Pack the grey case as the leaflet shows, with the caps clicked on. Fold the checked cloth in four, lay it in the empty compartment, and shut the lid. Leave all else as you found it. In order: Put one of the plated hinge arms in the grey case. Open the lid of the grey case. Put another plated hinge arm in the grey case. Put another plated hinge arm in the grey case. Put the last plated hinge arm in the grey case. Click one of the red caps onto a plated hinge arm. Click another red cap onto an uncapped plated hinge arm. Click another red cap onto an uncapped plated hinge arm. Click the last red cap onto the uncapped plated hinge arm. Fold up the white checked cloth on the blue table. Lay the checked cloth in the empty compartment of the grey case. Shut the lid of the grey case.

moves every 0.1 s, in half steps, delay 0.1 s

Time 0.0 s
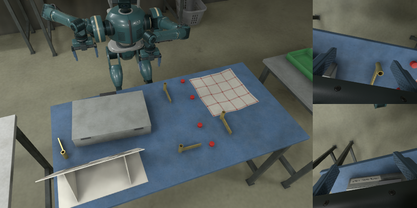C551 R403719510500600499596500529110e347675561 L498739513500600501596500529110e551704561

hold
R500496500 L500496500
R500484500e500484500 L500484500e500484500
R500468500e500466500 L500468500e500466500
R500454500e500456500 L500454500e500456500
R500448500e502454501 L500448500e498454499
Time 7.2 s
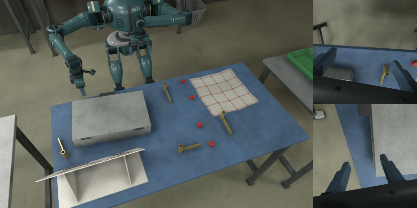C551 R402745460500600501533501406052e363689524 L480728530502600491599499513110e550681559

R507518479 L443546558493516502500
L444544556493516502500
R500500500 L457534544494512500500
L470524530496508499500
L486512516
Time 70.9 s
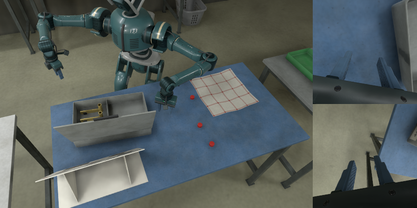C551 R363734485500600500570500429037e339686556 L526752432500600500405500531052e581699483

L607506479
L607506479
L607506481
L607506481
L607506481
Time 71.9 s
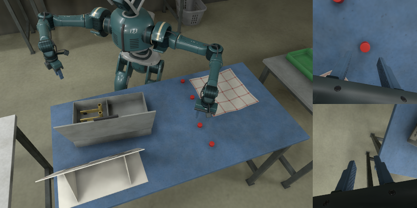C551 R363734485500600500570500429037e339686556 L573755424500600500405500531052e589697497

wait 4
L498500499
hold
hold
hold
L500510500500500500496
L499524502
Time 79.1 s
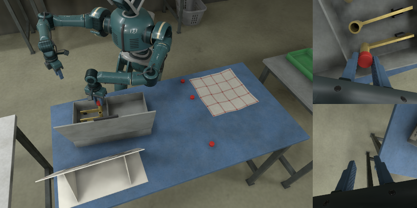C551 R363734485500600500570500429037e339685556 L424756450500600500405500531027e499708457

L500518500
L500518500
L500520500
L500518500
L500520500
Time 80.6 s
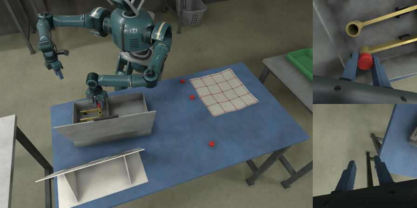C551 R363734485500600500570500429037e339685556 L424761450500600500405500531027e499709457

L500492500
hold
hold
hold
L500510500
L500520500500500500514
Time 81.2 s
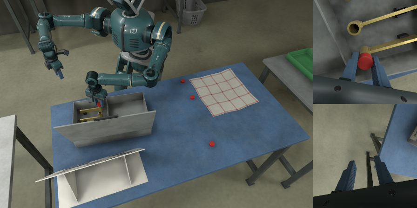C551 R363734485500600500570500429037e339685556 L424760450500600500405500531027e499709457

L500516500
hold
hold
L500498500
L500478500
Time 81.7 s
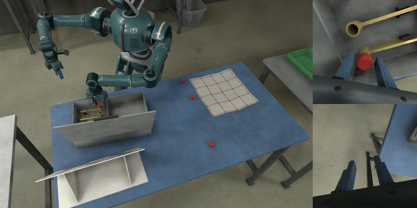C551 R363734485500600500570500429037e339685556 L424762450500600500405500531041e499710457

L503454499500500500511
L515438495
L531436490499498502500
L557456482497494501500
L582480474496492501500
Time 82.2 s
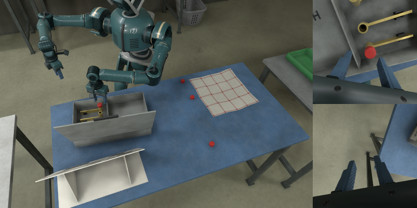C551 R363734485500600500570500429037e339685556 L432748448500600499404500529052e506703455

L596498468493490502500
L601506466493490502500
L602506464496490501500
L604506465496490501500
L606508466494490500500
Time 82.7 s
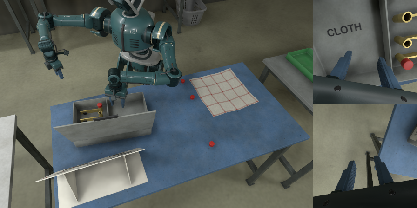C551 R363734485500600500570500429037e339685556 L459748438498600492402500520052e534704455

L604508465494492500500
L604506465494490500500
L604506465494490500500
L603506467494490500500
L604506465494490500500
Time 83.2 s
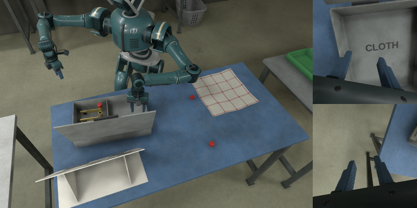C551 R363734485500600500570500429037e339685556 L488750429498599486401500510052e558704464

L604506465494490500500
L604506465494490500500
L603506467494490500500
L604506465494490500500
L604506465494490500500
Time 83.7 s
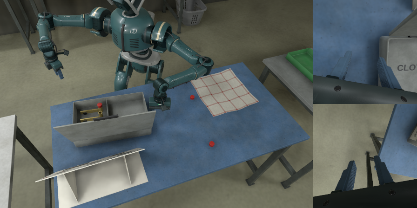C551 R363734485500600500570500429037e339685556 L517752419500598480400500501052e576702478

L606506466494490500500
L606506466492490499500
L601506466492490499500
L604506465492490499500
L606506466494490498500
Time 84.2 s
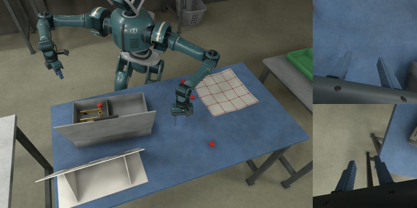C551 R363734485500600500570500429037e339685556 L547753410502596473400500491052e584700489

L603506467494490498500
L603506467492490499500
L606506466492490499500
L603504467492490497500
L582504472494492498500
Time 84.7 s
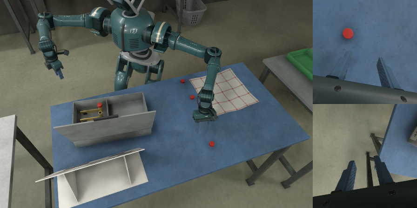C551 R363734485500600500570500429037e339685556 L576755401506595468402500482052e586699492

L558502480496494499500
L529502491
hold
hold
L499510496500500500496
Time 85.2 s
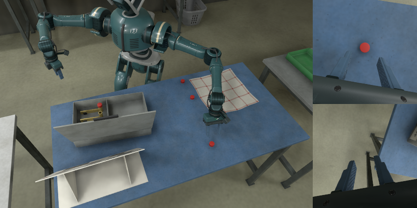C551 R363734485500600500570500429037e339685556 L584755398507594467402500480052e586699491

L501524492
R500500500 L502542488
L505552485
L504550482e486510480
L503544484e486506480
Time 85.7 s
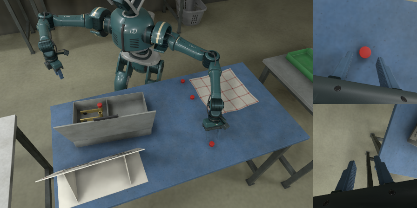C551 R363734485500600500570500429037e339685556 L585767395507594467402500480048e583702487

L501538485
L502534488
L503522492
hold
hold
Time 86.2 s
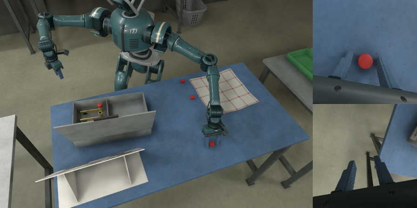C551 R363734485500600500570500429037e339686556 L585773392507594467402500480048e580704483

L500504500500500500460
L500504500500500500460
L498504499500500500460
L496504499500500500461
hold
hold
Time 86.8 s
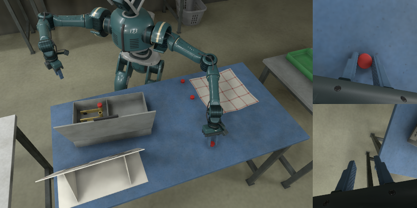C551 R363734485500600500570500429037e339686556 L585773392507594467402500479027e580704484

hold
hold
L499482497
L498456499
L497428501
L490414505500502500500
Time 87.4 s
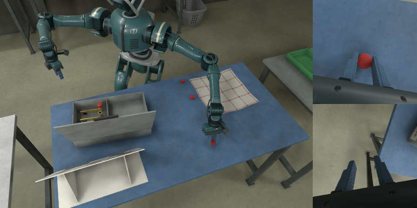C551 R363734485500600500570500429037e339686556 L584764392507594467402500479027e582702485

L473422510500504500500
L455442514500504500500
L435462521500506500500
L418480528500508500500
L406490530500510500500
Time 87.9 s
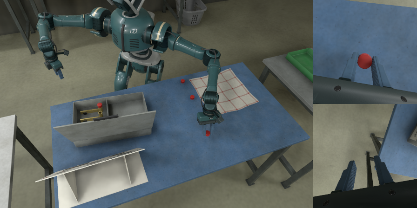C551 R363734485500600500570500429037e339686556 L570750397506594466401501485027e585699489

L399498532502512501500
L399500534501510503500
L401500535501510503500
L397498533502512501500
L397498531502510501500
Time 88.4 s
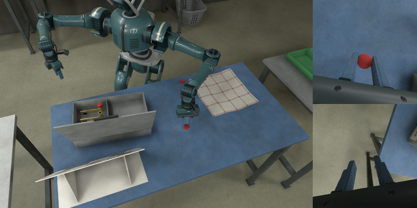C551 R363734485500600500570500429037e339686556 L542749406502594466400500495027e583700487

L396500529500510500500
L398500525500512500500e472504465
L399500521500512500500e462502457
L396500518500510500500
L397500514501510503500
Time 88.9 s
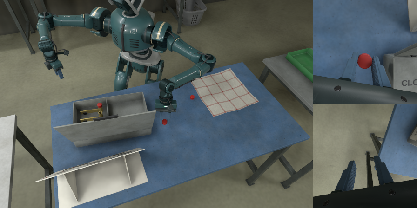C551 R363734485500600500570500429037e339685556 L513749413499594466400501505027e574702476

L397498510501510503500
L395498507500510500500
L394500505500512500500
L394500500500512500500e423500453
L395500497500510500500
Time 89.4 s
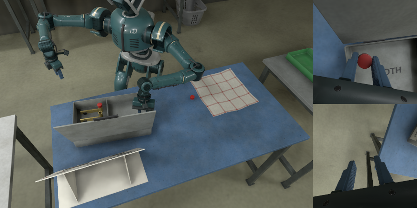C551 R363734485500600500570500429037e339686556 L484749414495594467401500515027e555704463

L393498496499510502500
L394500494499510502500
L395500492498510499500
L394500494498512499500
L396500495499512502500
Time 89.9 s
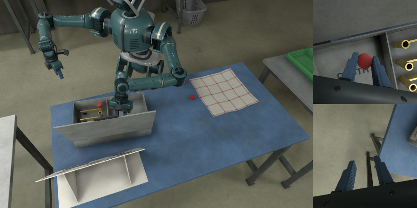C551 R363734485500600500570500429037e339686556 L454749413492594467403500525027e530704454

L400500494499510502500
L417498496499508502500
L442498496497506501500
L472500496
L492500499500500500500
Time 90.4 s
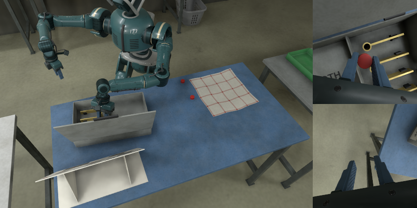C551 R363734485500600500570500429037e339686556 L435749411489594467405500531027e512704454

hold
hold
L496510488
L494520475
L491524471
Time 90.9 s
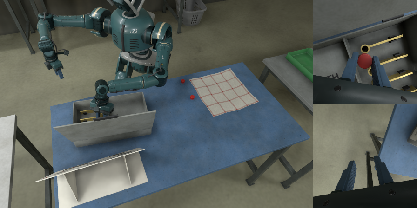C551 R363734485500600500570500429037e339686556 L434751409489594468405500531027e510705454

L492522474
L495520485
L499518496
L500516500
L500514500
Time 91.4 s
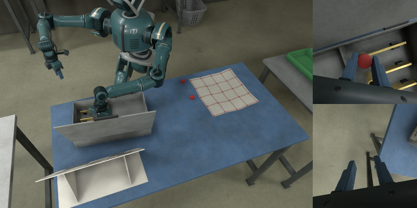C551 R363734485500600500570500429037e339686556 L433756405489594468405500531027e507707455

L500516500
L500518500
L498518499
L498518499
L499518497
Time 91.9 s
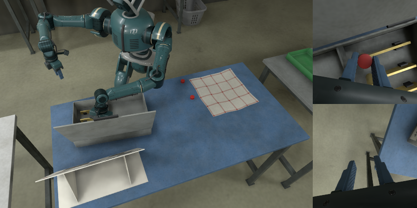C551 R363734485500600500570500429037e339686556 L433760405489594467405500531027e507709455

L499524496
hold
L499526497
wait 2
L499516497
L501506498
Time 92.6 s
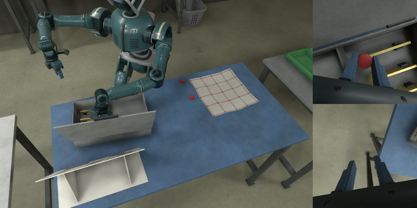C551 R363734486500600500570500429037e339686556 L433760405489594467405500531027e507709455

L500496500
L499488502
L499486502
L499490502
hold
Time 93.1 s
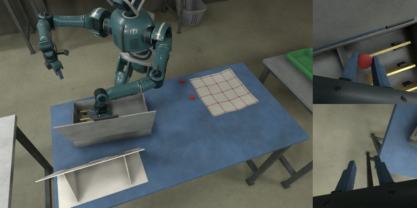C551 R363734485500600500570500429037e339686556 L433759405490594467405500531027e507708455

hold
R517504493500502500515 L500504500
R537508486500506500500 L500512500500500500515
R562514475499512502500 L499510502500500500514
R579520469499516502500
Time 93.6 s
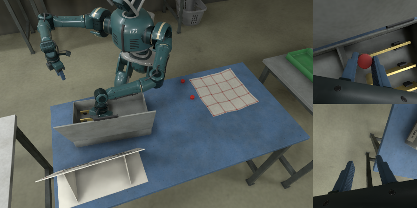C551 R369735483500600500568500426052e341686551 L433760405490594467405500531033e507709455

R587520465500516500500e525492437 L502500501
R587520463501514498500e530492434
R587522463500516500500e534498434
R587522463500516500500e541500432 L500500500
R587520463498516499500 L501480503
